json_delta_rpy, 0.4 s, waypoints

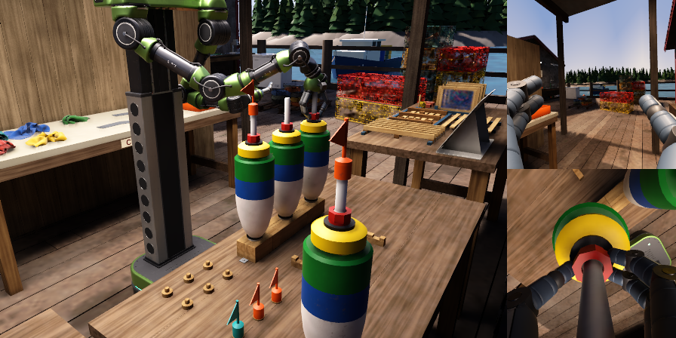R 694 119 422, -1 0 -100, -54 -84 1, 31, tips 0 -24 145, 12 25 146, -12 22 146. L 176 441 470, -39 84 38, 88 46 -12, 108, tips 0 63 145, 12 -62 147, -12 -62 146. Base. Camera 1430 -1162 726, -59 73 -34, 78 63 -1

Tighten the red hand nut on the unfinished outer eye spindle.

{"right": {"position": {"x": 0.2, "y": 1.9, "z": 0.2}, "rotation": {"roll": 0.3, "pitch": -0.3, "yaw": 2.0}, "grip": 0.29, "thumb": {"thumb_x": 0.0, "thumb_y": -3.3, "thumb_z": 0.3}, "index": {"index_x": 0.0, "index_y": 3.4, "index_z": 0.2}, "middle": {"middle_x": 0.0, "middle_y": 2.8, "middle_z": 0.2}}, "left": {"position": {"x": 0.1, "y": 0.5, "z": -0.2}, "rotation": {"roll": 0.1, "pitch": 0.0, "yaw": 0.0}, "grip": 0.86, "thumb": {"thumb_x": 0.0, "thumb_y": 0.7, "thumb_z": 0.0}, "index": {"index_x": 0.0, "index_y": -0.2, "index_z": -0.1}, "middle": {"middle_x": 0.0, "middle_y": -0.8, "middle_z": -0.1}}}
